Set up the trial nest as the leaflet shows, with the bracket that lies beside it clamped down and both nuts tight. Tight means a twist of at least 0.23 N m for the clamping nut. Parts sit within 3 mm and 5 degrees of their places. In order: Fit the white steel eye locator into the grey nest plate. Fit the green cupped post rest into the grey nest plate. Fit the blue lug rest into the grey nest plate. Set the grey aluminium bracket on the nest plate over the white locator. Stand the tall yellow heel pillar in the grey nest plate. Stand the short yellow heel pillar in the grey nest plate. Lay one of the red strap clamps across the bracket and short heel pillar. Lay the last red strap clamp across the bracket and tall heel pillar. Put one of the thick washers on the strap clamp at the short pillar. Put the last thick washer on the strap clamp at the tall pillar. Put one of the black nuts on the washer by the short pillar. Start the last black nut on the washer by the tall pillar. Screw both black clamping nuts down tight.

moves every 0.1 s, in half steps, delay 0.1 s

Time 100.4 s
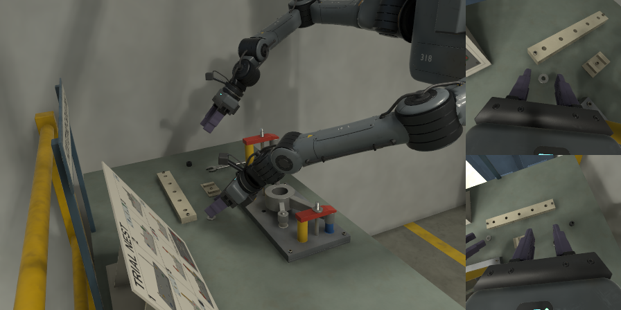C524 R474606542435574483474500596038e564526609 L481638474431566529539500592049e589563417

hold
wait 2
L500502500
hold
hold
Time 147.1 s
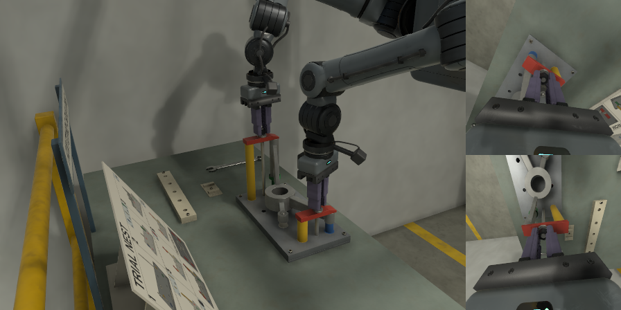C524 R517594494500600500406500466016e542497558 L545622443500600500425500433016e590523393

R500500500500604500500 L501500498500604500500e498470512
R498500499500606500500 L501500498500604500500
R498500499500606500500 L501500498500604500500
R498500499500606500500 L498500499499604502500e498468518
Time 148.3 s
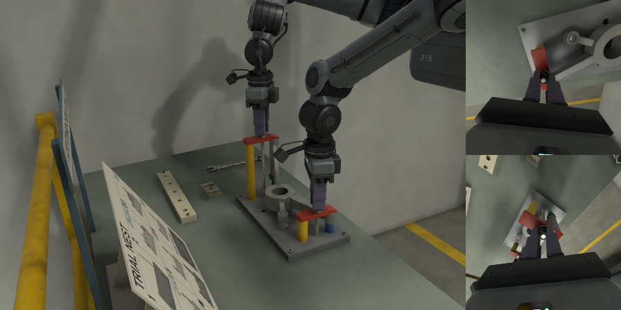C524 R517595494500600500548500588016e540503561 L546623443501600500511500599016e589508401

R498500499500606500500 L498500499502606501500e501500498
R498500499500604500500e500500500 L498500499500604500500e501502498
R498500499500604500500e503492497 L497500501500604500500e499504496
R498500499500604500500 L497500501502604501500
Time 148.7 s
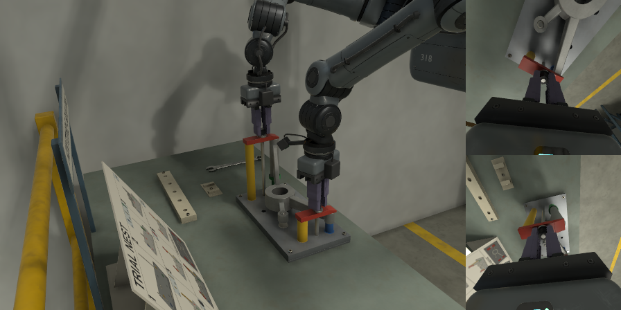C524 R517595494500600500597500526016e540503561 L546623443501600500580500561016e589508401

R498500499500606500500e500500500 L497500501502604501500e500498500
R498500499500606500500e503492497 L499500502500604500500e499502497
R498500499500604500500 L499500502500604500500e501500498
R498500499500604500500e498506499 L499500502500604500500
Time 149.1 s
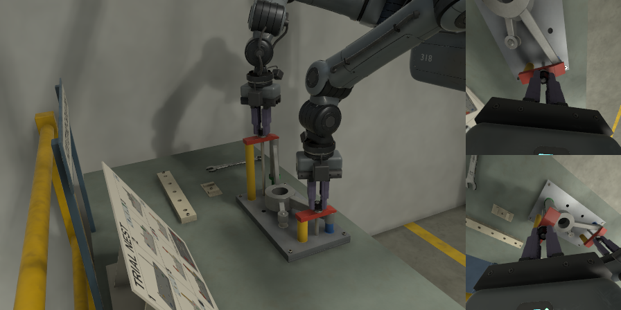C524 R517595494500600500585500448016e540502561 L545623443500600500599500485016e589508401

R498500499500604500500e501496498 L499500502500604500500
R498500499500598500500 L499500502500598500500
R498500499500560500500 L500500500500560500500
R498500499500520500500e501498503 L500498500500520500500
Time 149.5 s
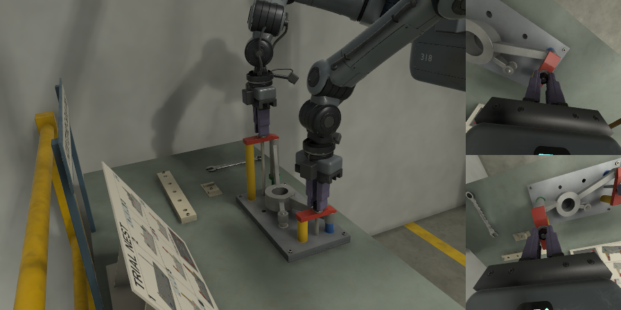C524 R517595494500600500528500404016e540503561 L545623443500600500563500422016e589504405

hold
hold
R498500499500498500511 L500498500500500500511
hold
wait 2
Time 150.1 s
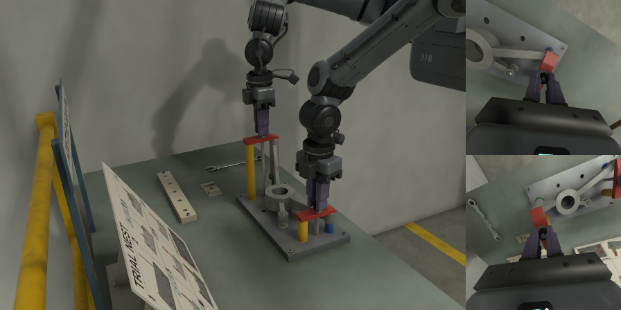C524 R517595494500600500524500403016e540503561 L545623443500600500560500420016e589503406

R500500500
L500500500
R502500501500492500500 L500502500500492500500
R500500500500456500500 L500500500500454500500
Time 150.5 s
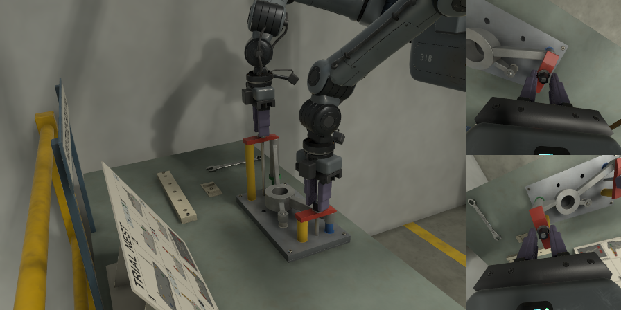C524 R517595494500600500525500403027e540503561 L545623443500600500560500420027e589503406

R500500500500416500500e505484497 L500500500500416500500
R500498500500398500500 L500500500500400500500
R500500500500396500500 L500500500500396500500
R500500500500396500500e506482495 L500500500500396500500
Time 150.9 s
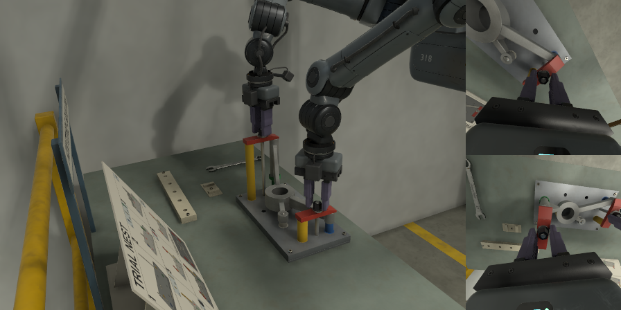C524 R517595494500600500571500430027e541501560 L545623443500600500593500462027e589508402

R500500500500396500500 L498500499500396500500
R500500500500396500500e507478492 L500500500500396500500
R500500500500396500500e504490495 L500502500500396500500
R500500500500394500500 L500502500500396500500
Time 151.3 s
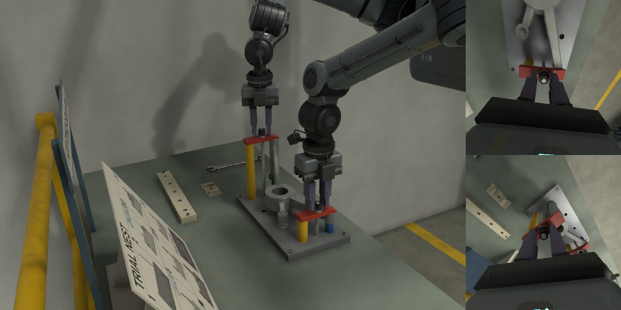C524 R517595494500600500600500502027e542497559 L545622443500600500591500541027e589514397

R500500500500394500500 L500500500500394500500
R500498500500396500500e497506501 L500500500500396500500
R500500500500396500500 L500500500500396500500
R500502500500396500500 L500500500500396500500
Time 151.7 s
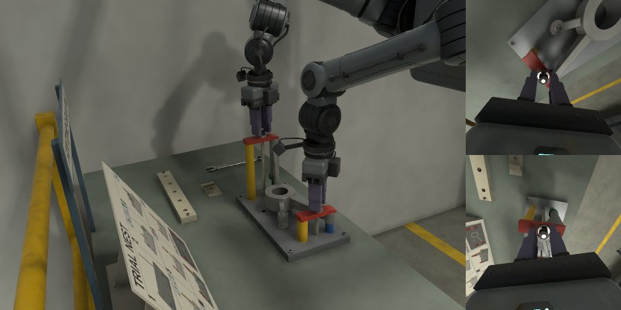C524 R517594494500600500568500574027e542496558 L545623443500600500534500594027e590522393

R500500500500396500500e499502502 L500500500500396500500e501516496
R500500500500396500500 L500502500500396500500e499498502
R500500500500394500500e499502502 L500500500500396500500e499498502
R500498500500394500500 L500498500500396500500e499496502
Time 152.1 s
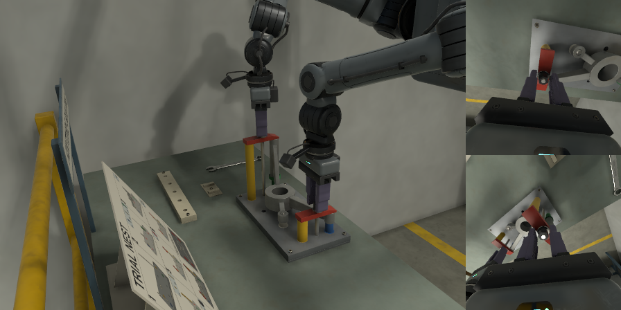C524 R517595494501600500494500600027e542496558 L545623443500600500456500590027e590525392

R500500500500396500500e502496501 L500500500500394500500e499502502
R500500500498396499500e498508506 L500500500500396500500e499500502
R501502503498396499500 L500500500501396498500e499504502
R500500500500396500500e501496498 L499500502500396500500e499498502
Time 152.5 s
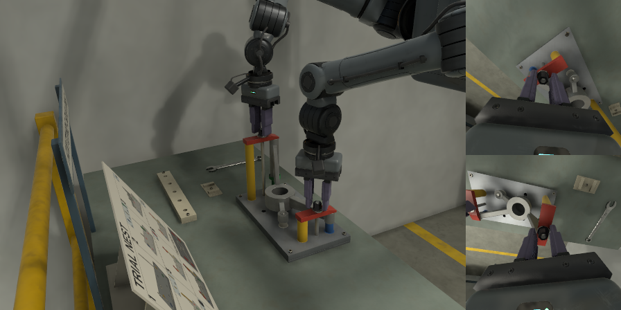C524 R517595494501600500424500564027e542497558 L545623443500600500405500530027e590525392

R500500500500396500500e497504501 L500500500500394500500e498500499
R500500500500396500500 L501500498500396500500e500496500
R500500500500396500500e500500500 L500500500500396500500e500500500
R501498498500394500500 L499500502500396500500e500496500
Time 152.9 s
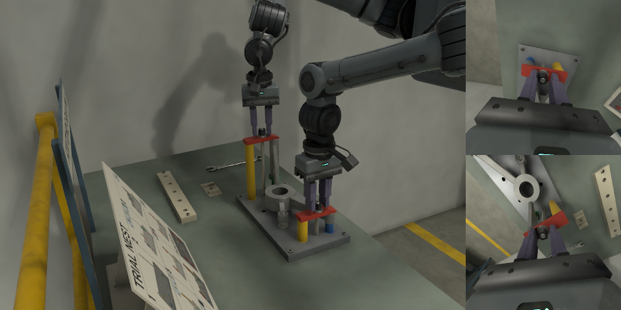C524 R517595495501600500400501490027e542496558 L545623443500600500412500452027e590525392

R500500500500402500500 L500500500500402500500
R500500500500440500500 L500500500500440500500
L500500500500480500500
R500500500500498500500
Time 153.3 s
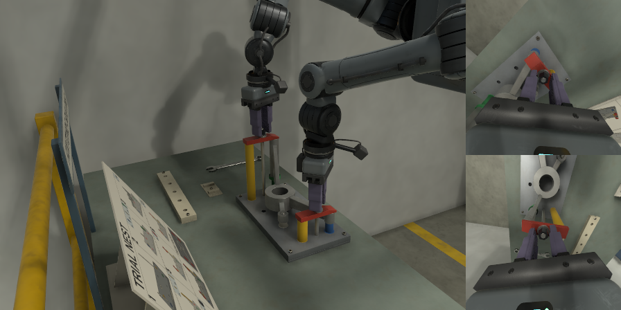C524 R517595494500600500428500431027e543495557 L545623443500600500460500408027e590526392

R500500500500500500473 L500500500500500500473
hold
hold
hold
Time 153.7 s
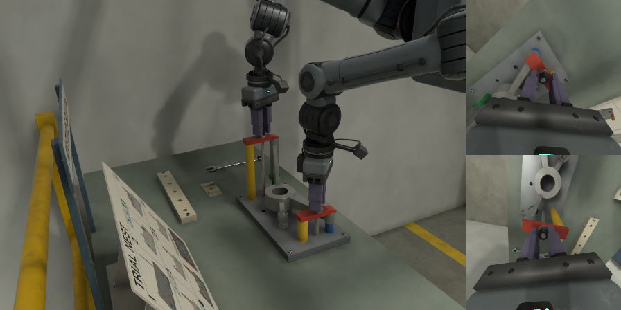C524 R517595494500600500429500430016e543495557 L545623443500600499461500408026e590526392

hold
hold
R500500500500508500500 L501500498500508500500
R500500500500544500500 L500500500500544500500
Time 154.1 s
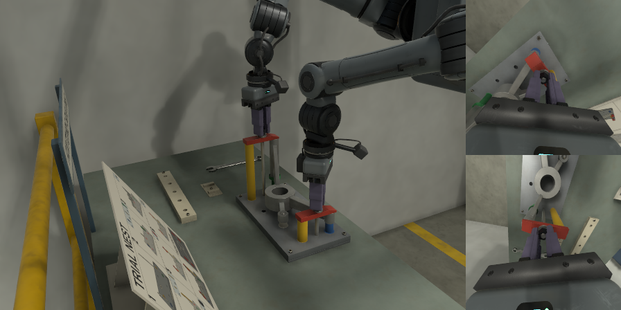C524 R517595494500600500428500431016e543495557 L545623443500600500460500408016e590526392

R500500500500584500500 L500500500500584500500e498474508
R498500499500602500500 L500500500500602500500
R498500499500604500500 L501500498500604500500
R498500499500604500500 L501500498500604500500e499468510
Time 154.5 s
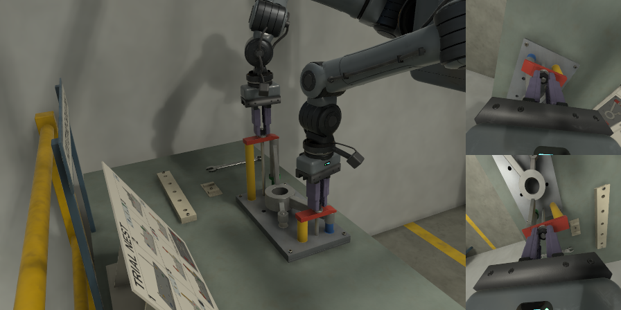C524 R517595494500600500401500487016e542498559 L545623443500600500414500449016e590522393

R498500499500604500500 L501500498500606500500
R498500499500604500500 L500500500500604500500
R498500499500604500500 L498500499500604500500e499468516
R498500499500604500500e500498500 L498500499500604500500
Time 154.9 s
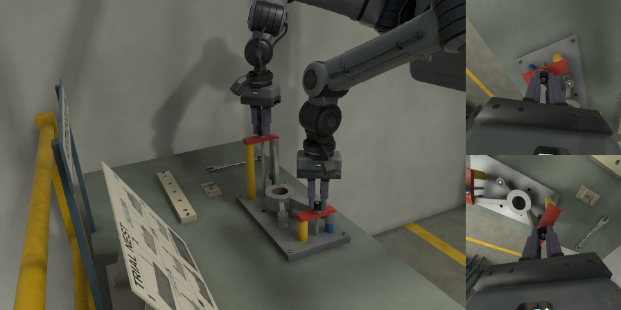C524 R518595494500600500421500562016e540502561 L545623443500600500404500527016e589516396

R498500499500604500500 L498500499499604502500
R498500499500604500500e499504497 L498500499499606502500
R498500499500604500500e503492497 L498500499499606502500e501486511
R498500499500604500500 L498500499499604502500e500500500
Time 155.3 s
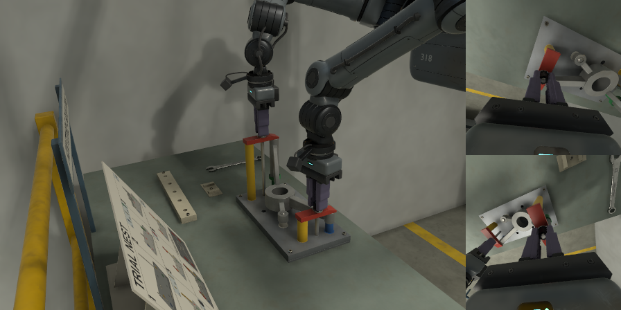C524 R518595494500600500490500599016e540503561 L546623443501600500453500588016e589509401

R498500499500604500500 L498500499499604502500e500500500
R498500499500604500500e501496496 L498500499499604502500e501502498
R498500499501604498500 L498500499499604502500e500498500
R497500501501604498500 L498500499500604500500e499498502
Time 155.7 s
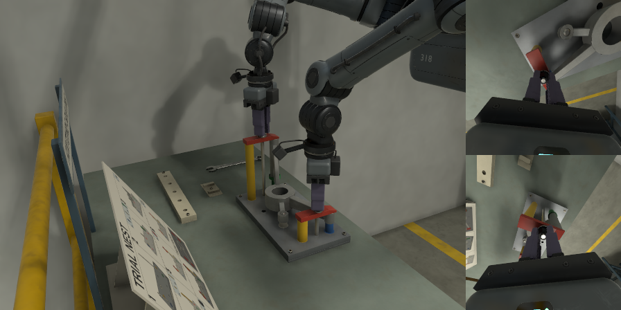C524 R518595494500600500564500577016e540503561 L546623443500600500531500595016e589509401

R497500501500604500500e501500498 L498500499500604500500e500500500
R497500501500604500500e501492496 L498500499500606500500e503500499
R498500499500604500500 L498500499500604500500e501500496
R498500499500604500500e499500497 L499500502500604500500e501502498
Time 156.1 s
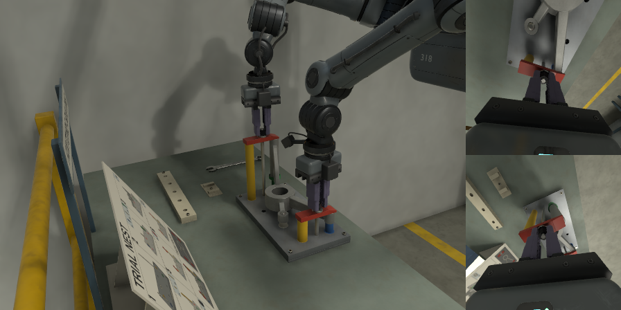C524 R517595494500600500600500507016e540503561 L545623443500600500590500543016e589508401

R499500502501604498500e501494496 L499500502500606500500e499496502
R499500502501604498500 L499500502500606500500e500500500
R500500500501604498500e498506499 L499500502500604500500
R500500500501604498500e501494496 L499500502500604500500
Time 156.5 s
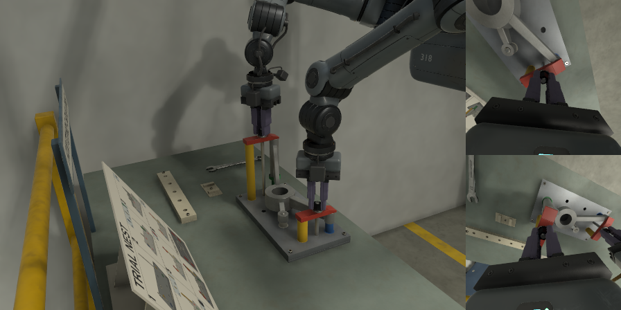C524 R517595494500600500575500433016e540503561 L545623443500600500594500465016e589509401

R500500500501596498500 L499500502500596500500
R500500500501560498500 L500500500500560500500
hold
R500500500500504500500
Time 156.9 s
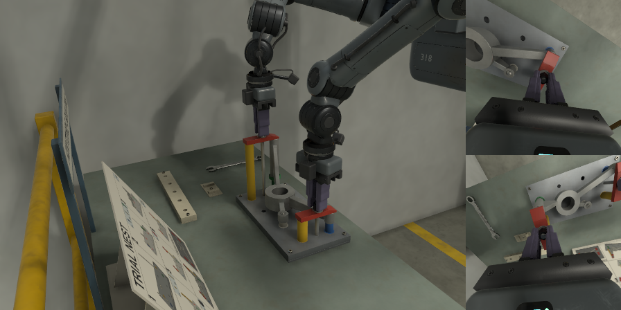C524 R517595494500600500527500404016e540504561 L545623443500600500560500420016e589504405

L500500500500500500500
hold
R500500500500498500511 L500500500500500500511
hold
hold
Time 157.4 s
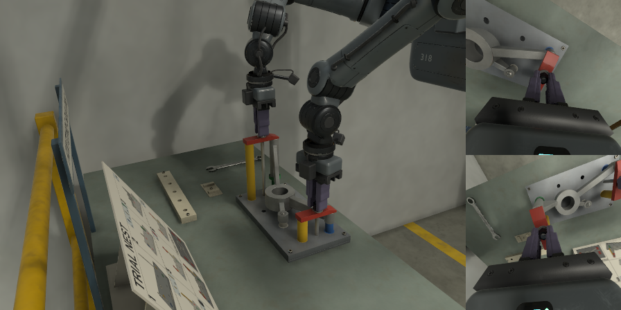C524 R517595494500600500527500404016e540504561 L545623443500600500560500420016e589504405

hold
hold
hold
R500500500500494500500 L500500500500492500500
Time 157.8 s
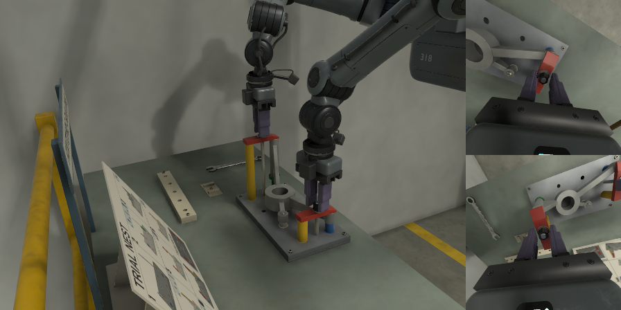C524 R517595494500600500527500404027e540504561 L545623443500600500560500420027e589504405

R500500500500456500500e504488495 L500500500500456500500
R500500500500416500500 L500500500500416500500
R500498500500398500500 L500500500500398500500
R500500500500396500500e506478494 L500500500500396500500
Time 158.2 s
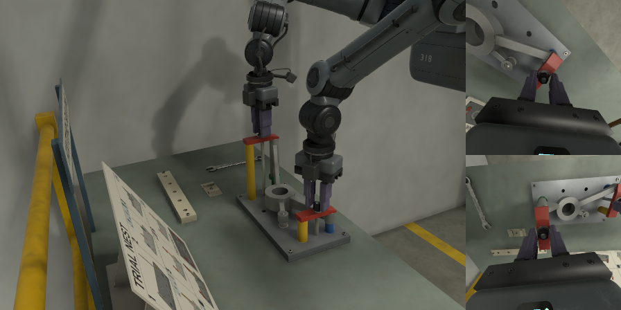C524 R517595494500600500557500418027e540502560 L545623443500600500583500444027e589507403

R498500499500396500500 L500502500500396500500
R500500500500396500500 L500500500500396500500
R500500500500396500500e506482494 L500500500500396500500
R499500502500394500500e503490497 L500500500500396500500
